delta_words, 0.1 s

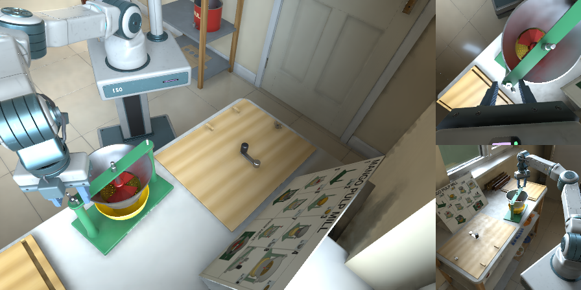R -250 534 285, 0 100 0, 98 0 18, 44. Base. Camera 724, 7 76 64, 100 -9 0

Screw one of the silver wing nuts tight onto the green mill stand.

R right 0 tipaway 0 close 40 B500500500
